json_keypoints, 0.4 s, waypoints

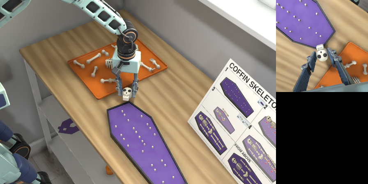R 511 -212 882, 0 0 -100, -70 72 0, 41. Base. Camera -65 -1081 1930, 41 57 -71, 81 -58 1
{"arm": {"points": [511.3, -211.7, 1002.1, 532.3, -234.0, 882.1, 489.5, -190.0, 882.1]}, "base": [0.0, 0.0, 0.000]}

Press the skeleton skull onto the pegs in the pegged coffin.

{"arm": {"points": [477.7, -243.9, 997.4, 500.9, -249.8, 877.3, 454.0, -237.5, 877.4]}, "base": [-0.1, 0.1, 0.000]}
